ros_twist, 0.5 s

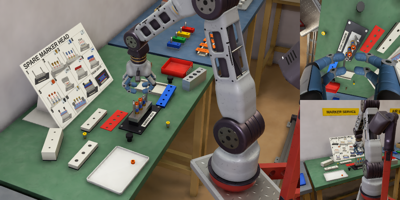R 458 -431 146, -7 -14 -99, 91 -41 -1, 21, tips 18 -18 131, 18 18 131, -18 17 130, -18 -17 130. Base. Camera 1003 909 1078, -33 -76 -56, -91 41 0

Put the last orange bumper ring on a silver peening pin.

twist: {linear: {x: 0.128, y: 0.202, z: -0.088}, angular: {x: 0.16, y: 0.00, z: 1.63}}
gripper: {position: 0.021}
thumb: {thumb_x: 0.000, thumb_y: 0.000, thumb_z: 0.000}
index: {index_x: 0.000, index_y: 0.000, index_z: 0.000}
middle: {middle_x: 0.000, middle_y: 0.000, middle_z: 0.000}
ring: {ring_x: 0.000, ring_y: 0.000, ring_z: 0.000}
cmd_vel: {linear: {x: 0.000, y: 0.000}, angular: {z: 0.000}}
